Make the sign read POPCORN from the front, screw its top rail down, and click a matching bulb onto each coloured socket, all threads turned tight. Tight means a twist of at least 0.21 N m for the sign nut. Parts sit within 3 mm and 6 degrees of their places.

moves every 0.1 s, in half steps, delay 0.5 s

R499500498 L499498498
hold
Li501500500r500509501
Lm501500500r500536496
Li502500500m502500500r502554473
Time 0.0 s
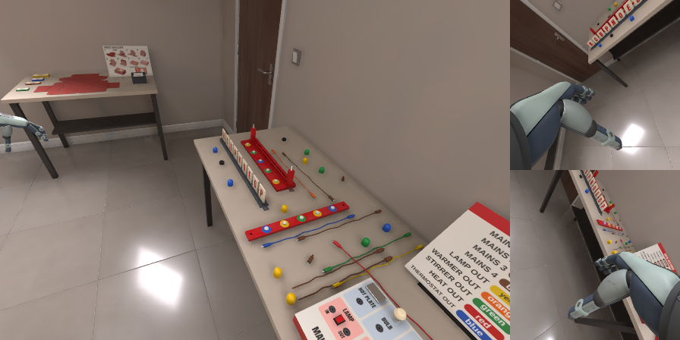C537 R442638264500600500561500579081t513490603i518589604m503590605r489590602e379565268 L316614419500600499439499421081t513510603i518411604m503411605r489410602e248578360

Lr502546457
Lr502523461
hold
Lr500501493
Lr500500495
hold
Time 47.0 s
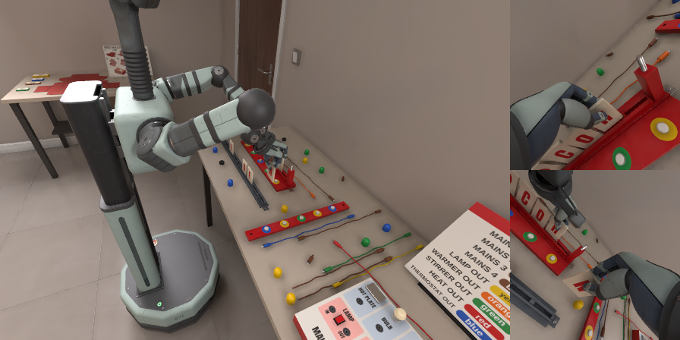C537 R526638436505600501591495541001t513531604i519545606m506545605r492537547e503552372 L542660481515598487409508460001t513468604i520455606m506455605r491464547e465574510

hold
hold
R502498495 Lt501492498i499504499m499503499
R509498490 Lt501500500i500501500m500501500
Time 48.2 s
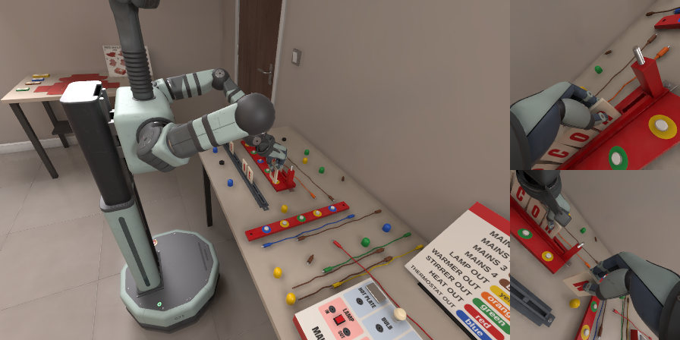C537 R530638432505600501591495541001t513531604i520545605m506545605r492537547e503554366 L542663481515598487409508460005t513471605i520453606m506453605r491464547e466576509

L492446501r500501505
L483446501501500502500t499501500
L460454497504500505500
L436464492505500507500r500500502
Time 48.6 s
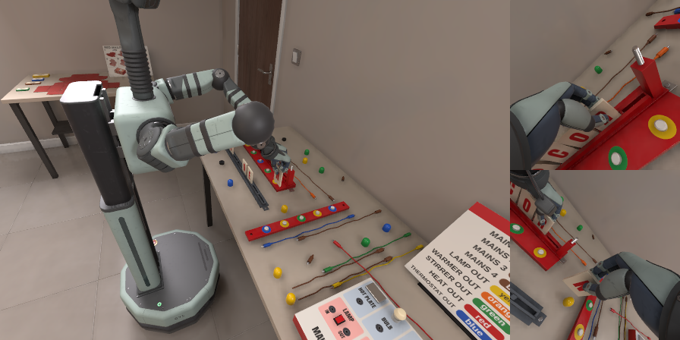C537 R533638429505600501591495541001t513531604i520545605m506545605r492537547e502555361 L542662481515598487409508460016t513476605i520447606m506448605r491465549e465574510

L416474490506498508500
L405486490508498510500
L400498490508500510500e487476501
L400506488508500510500e493484499
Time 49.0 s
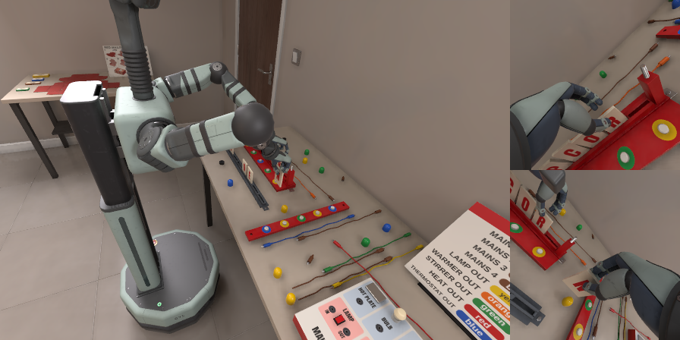C537 R533638429505600501591495541001t513531604i521545606m506545605r492537547e502555361 L540651481514598487409508460026t513480605i520442606m506442605r491466554e462566511

R498498501 L407516489506500510500
L418528491506500510500
L443536493505500507500
L468536496503500503500
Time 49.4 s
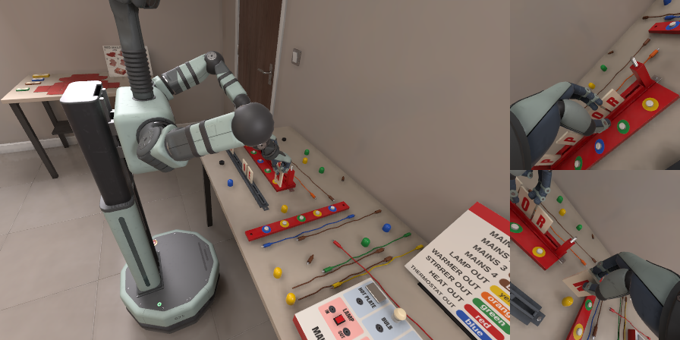C537 R533638429505600501591495541001t513531604i521545606m506545605r492537547e502555361 L521647479508599493409504460026t512480605i520442606m506442605r491466556e458558512

L485524500
L494508500501500502500
hold
hold
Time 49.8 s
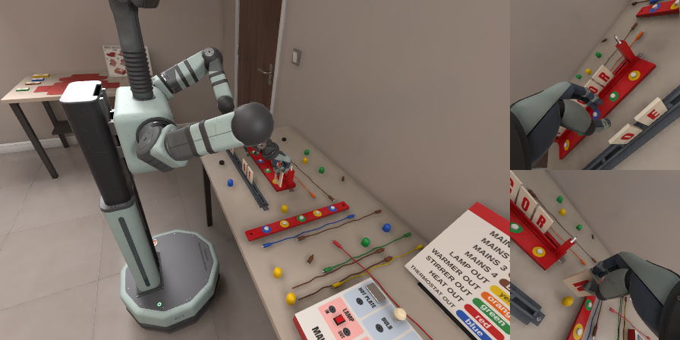C537 R533638429505600501591495541001t513531604i521545606m506545605r492537547e502555361 L503652477501600498408500460026t512480605i520442606m506442605r491466556e459557509

hold
hold
R497498503 L499498503
hold
